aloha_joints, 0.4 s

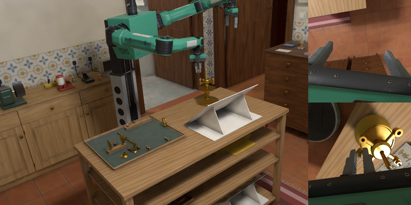R joints 84 5 -98 93 -97 82 -25, 504 100 224, 0 0 -100, 92 40 0, 14. L joints 107 57 -91 85 -82 104 -101, 623 421 483, 0 0 -100, -77 64 0, 110. Torso joints 754. Base. Camera 1444 -1738 902, -54 74 -40, 83 55 -10
[1.869, 0.992, -1.589, 1.484, -1.429, 1.817, -1.760, 1.00, 1.465, 0.094, -1.708, 1.621, -1.693, 1.429, -0.441, 0.12, 0.754, 0.000, 0.000, 0.000]

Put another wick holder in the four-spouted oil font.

[1.869, 0.992, -1.589, 1.484, -1.429, 1.817, -1.760, 1.00, 1.463, 0.086, -1.709, 1.608, -1.697, 1.424, -0.445, 0.00, 0.754, 0.000, 0.000, 0.000]
